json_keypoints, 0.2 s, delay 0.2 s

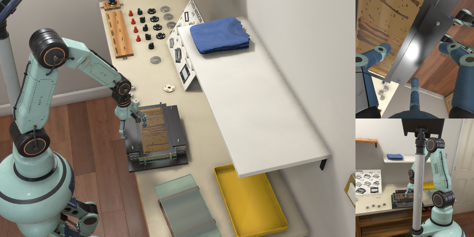R 352 113 128, 7 0 -100, -99 8 -7, 98, tips 0 -57 147, 49 28 147, -49 29 146. Base. Camera 296 -1136 1491, 14 67 -73, 97 -24 -3
{"arm": {"points": [343.3, 113.6, 247.2, 410.6, 108.5, 131.8, 293.3, 118.3, 123.2], "thumb": [0.0, -56.9, 146.6], "index": [49.4, 28.4, 146.6], "middle": [-49.5, 28.6, 146.5]}, "base": [0.0, 0.0, 0.000]}

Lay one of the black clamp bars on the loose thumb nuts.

{"arm": {"points": [337.9, 126.1, 234.3, 405.1, 120.8, 118.7, 287.5, 130.6, 110.4], "thumb": [0.0, -57.1, 146.6], "index": [49.7, 28.5, 146.3], "middle": [-49.8, 28.4, 146.2]}, "base": [-0.1, 0.0, 0.000]}
